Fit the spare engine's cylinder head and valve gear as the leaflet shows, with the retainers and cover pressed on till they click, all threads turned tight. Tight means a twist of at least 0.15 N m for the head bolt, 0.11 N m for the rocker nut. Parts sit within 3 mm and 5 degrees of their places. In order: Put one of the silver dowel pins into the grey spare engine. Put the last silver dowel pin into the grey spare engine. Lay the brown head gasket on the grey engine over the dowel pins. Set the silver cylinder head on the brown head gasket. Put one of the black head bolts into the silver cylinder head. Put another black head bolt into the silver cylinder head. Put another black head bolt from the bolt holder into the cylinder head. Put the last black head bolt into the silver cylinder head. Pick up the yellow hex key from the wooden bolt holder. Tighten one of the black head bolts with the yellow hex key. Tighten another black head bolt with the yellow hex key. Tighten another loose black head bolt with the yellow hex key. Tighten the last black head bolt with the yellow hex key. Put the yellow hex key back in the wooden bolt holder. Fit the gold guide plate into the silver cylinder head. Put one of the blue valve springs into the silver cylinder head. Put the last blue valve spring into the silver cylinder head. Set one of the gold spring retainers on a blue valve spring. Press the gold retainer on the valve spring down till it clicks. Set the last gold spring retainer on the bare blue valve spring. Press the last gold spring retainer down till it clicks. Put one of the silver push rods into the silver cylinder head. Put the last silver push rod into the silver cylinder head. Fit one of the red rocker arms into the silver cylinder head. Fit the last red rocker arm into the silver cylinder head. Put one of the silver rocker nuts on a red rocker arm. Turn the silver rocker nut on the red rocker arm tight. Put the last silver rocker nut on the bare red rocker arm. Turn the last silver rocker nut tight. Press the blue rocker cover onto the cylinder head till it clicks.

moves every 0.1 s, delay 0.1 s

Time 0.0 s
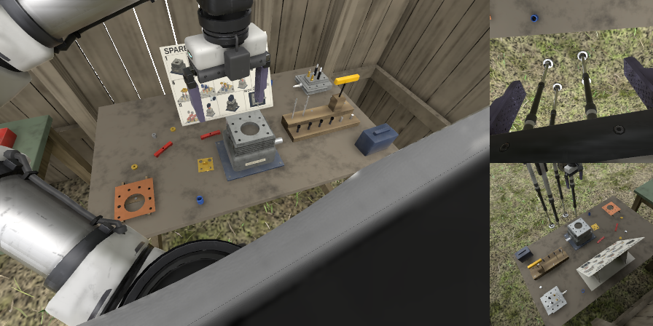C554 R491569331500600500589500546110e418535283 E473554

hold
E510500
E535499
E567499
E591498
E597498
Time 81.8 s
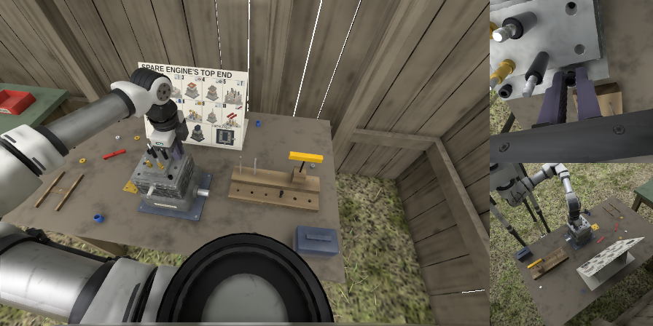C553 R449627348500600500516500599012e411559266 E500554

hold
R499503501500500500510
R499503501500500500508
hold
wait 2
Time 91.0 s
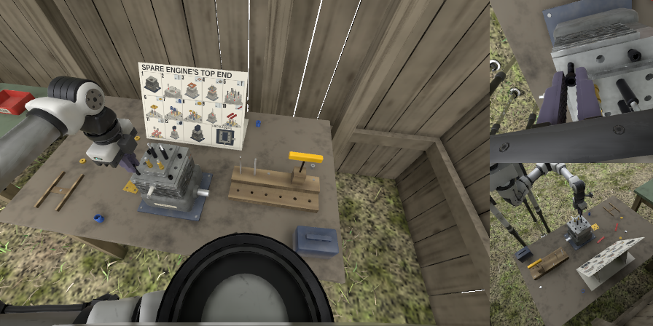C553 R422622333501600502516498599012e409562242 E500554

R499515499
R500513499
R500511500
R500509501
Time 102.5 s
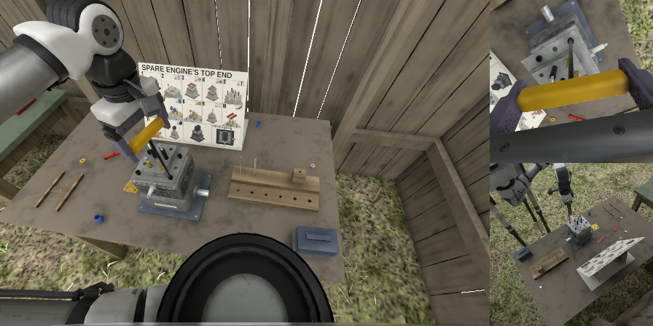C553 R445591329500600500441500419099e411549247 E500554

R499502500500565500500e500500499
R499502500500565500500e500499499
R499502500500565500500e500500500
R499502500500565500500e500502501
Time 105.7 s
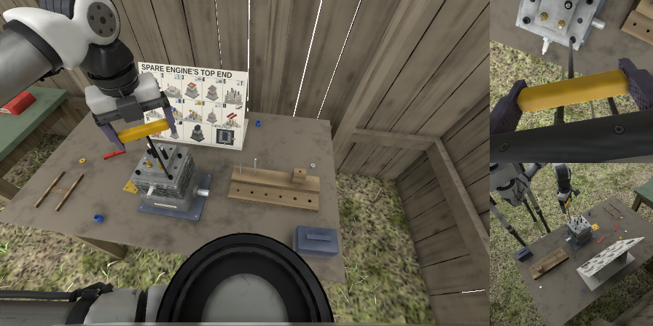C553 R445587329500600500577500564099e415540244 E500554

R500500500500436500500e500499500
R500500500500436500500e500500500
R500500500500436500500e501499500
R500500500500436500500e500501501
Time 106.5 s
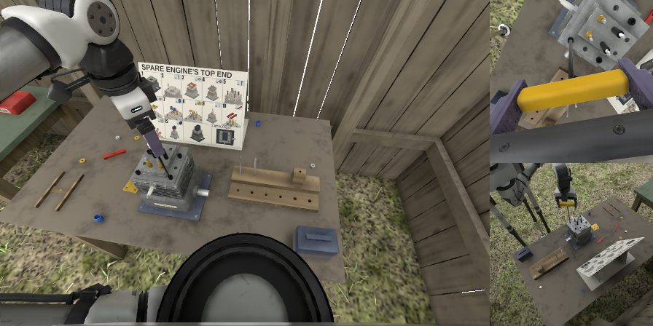C553 R445588329500600500422500563099e415540244 E500554

R500500500499436500500e500500501
R500500500500435500500e500500500
R500500500500435500500e500501500
R500500500500436500500e500500500
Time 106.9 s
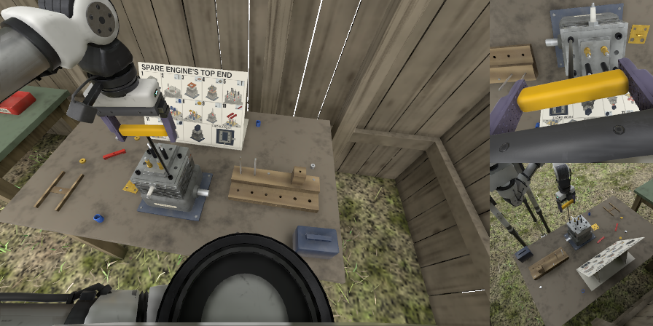C553 R445588329500600500402500480099e415541244 E500554

R500500500499436500500e500500501
R500499500499435500500e500499500
R500500500500435500500e500500500
R500500500500436501500e500500500
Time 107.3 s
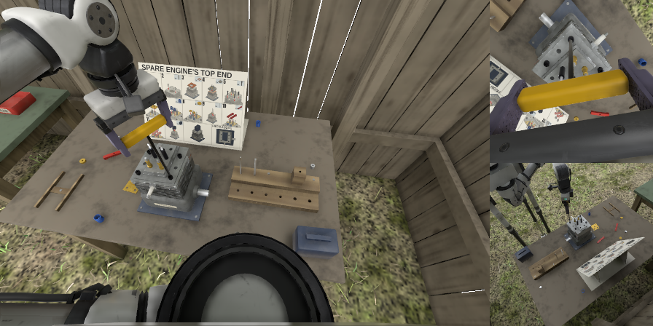C553 R445588329501600500454500411099e415540244 E500554

R500500500499436500500e501498500
R500500500499440500500e499503501
R500500500500460500500
R500500500500483500500e498504501
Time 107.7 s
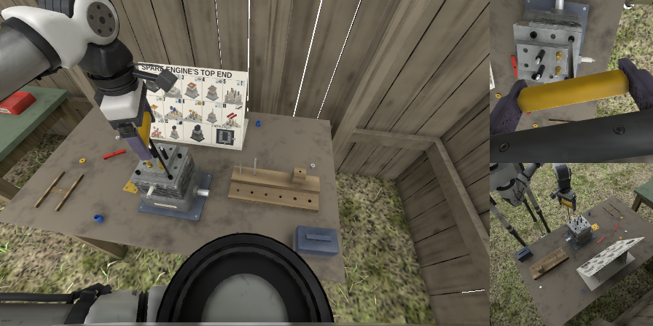C553 R445587329500600500535500407099e415541244 E500554

hold
hold
R500500500500500500500
R501501499
R501504499
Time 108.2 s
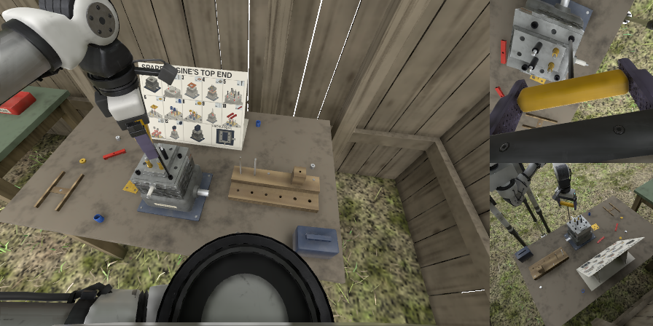C553 R445588329500600500542500409099e414541244 E500554

R501507499
R500509500
R500507500500513500500
R500504500500536500500
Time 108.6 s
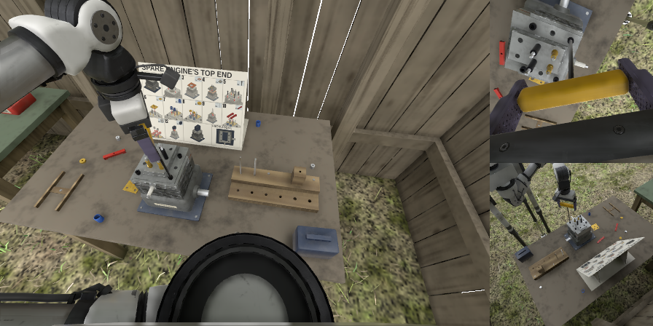C553 R446590329500600500542500409099e414542244 E500554

R500502500501555500500
R500502500500563500500e494518505
R500502500500565500500e496512503
R500502500500565500500e499502499
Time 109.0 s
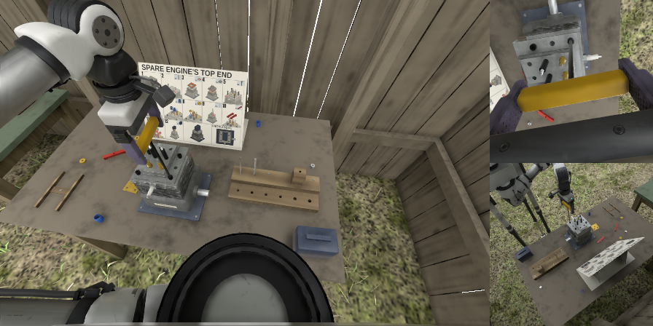C553 R446591329500600500470500405099e411549247 E500554

R500502499500565500500e499502498
R500502499500565499500e501498498
R500502500499565500500e498505501
R500502500499565500500e500500501
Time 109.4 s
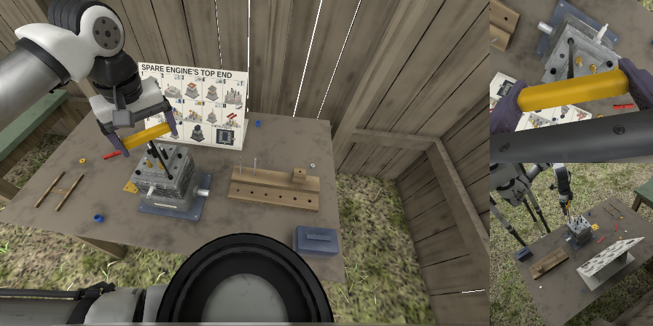C553 R446591329500600501407500463099e411550246 E500554

R500502499499565500500e500499500
R499502499499564500500e500500499
R500502499499564500500e501497500
R500502499499565500500e499503502
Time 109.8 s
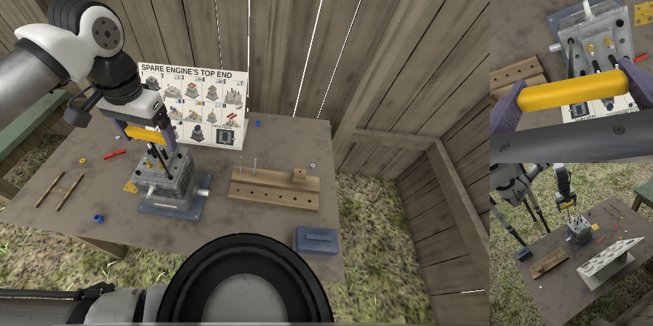C553 R445591329500600501412499548099e411550246 E500554

R500502499499565500500e500499501
R499502499499565500500e499503502
R499502499499565501500e501497500
R499502499499565501500e501498501
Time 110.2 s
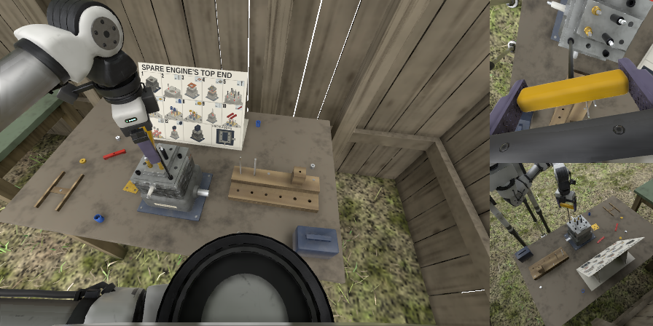C553 R446591329501600501482499598099e411551246 E500554

R499502499499565501500e501497501
R499502499499564501500e500500502
R499502499499564501500e499502502
R499502499500565501500e501498501
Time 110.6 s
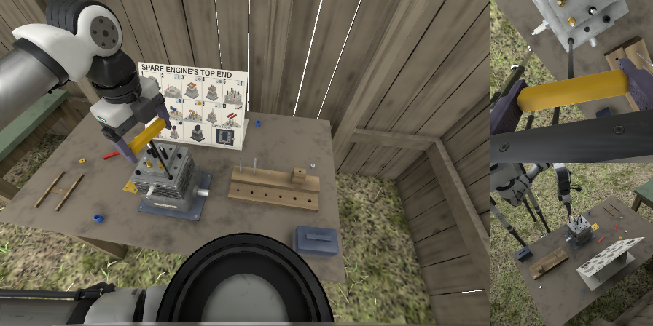C553 R446591329501600501565499576099e411551246 E500554

R499502500500565501500e500500501
R499502500500565501500
R499502500500551501500
R499502500500528501500
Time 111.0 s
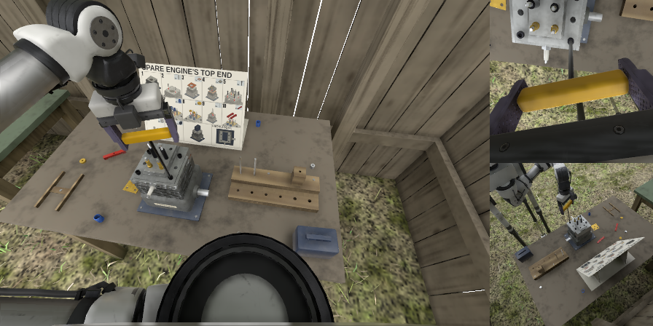C553 R446591329501600500600499499099e410554248 E500554

hold
hold
hold
R499495500
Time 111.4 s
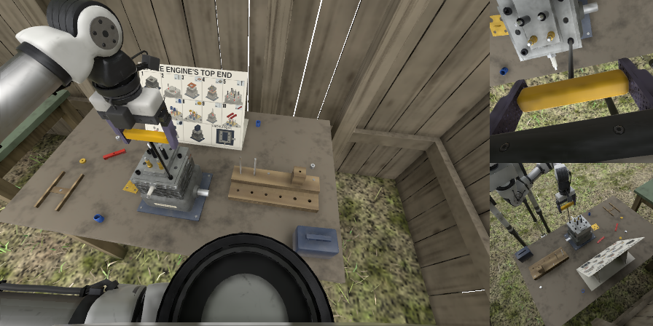C553 R446591329501600500599499485099e410555248 E500554

R499488500499496501500
R499488500499476501500e505479496
R500494500500453501500e508472491
R500499500500439500500e509471488
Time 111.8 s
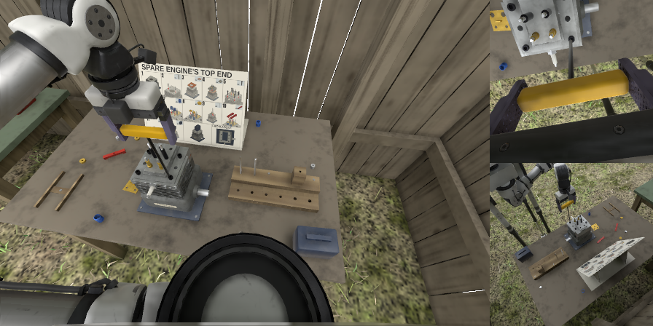C553 R445588329500600500600500505099e412549247 E500554

R501500500500436500500
R500500500500436500500e508479491
R501500500500436500500e505488495
R500500500500436500500e500500499
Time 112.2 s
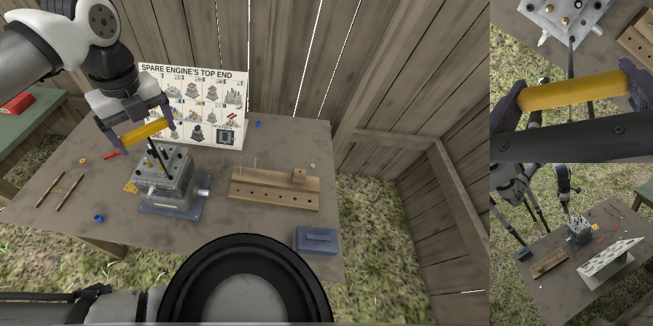C553 R445588329500600500560500580099e415540244 E500554

R500500500500435500500e500500500
R500500500500435500500e500500499
R500500500500436500500e499502500
R500500500500436500500e500499499
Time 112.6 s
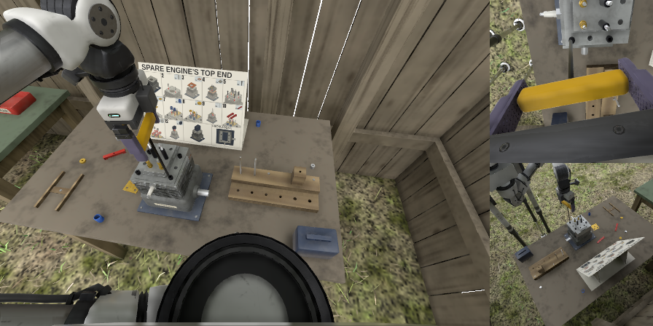C553 R445588329500600500486500599099e415540244 E500554

R500500500500436500500e500500500
R500500500500435500500e499502500
R500500500500435500500e500500498
R500500500500436500500e500500499
